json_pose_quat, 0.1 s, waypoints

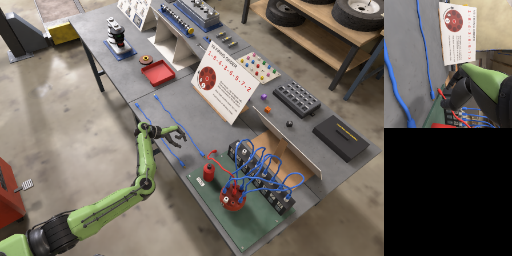R 300 -773 916, -68 -35 -64, 36 -92 13, 17, tips 15 25 125, 15 69 126, 7 44 74, -10 40 66. Base. Camera -380 -409 2113, 50 -31 -81, -53 -85 0
{"arm": {"position": [0.300, -0.773, 0.916], "rotation": [0.135, 0.895, 0.139, -0.401], "gripper": 0.017, "thumb": [0.015, 0.025, 0.125], "index": [0.015, 0.069, 0.126], "middle": [0.007, 0.044, 0.074], "ring": [-0.010, 0.040, 0.066]}, "base": [0.000, 0.000, 0.000]}

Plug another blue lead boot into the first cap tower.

{"arm": {"position": [0.262, -0.742, 0.900], "rotation": [0.036, 0.900, 0.046, -0.433], "index": [0.015, 0.068, 0.126], "middle": [0.007, 0.043, 0.074]}}
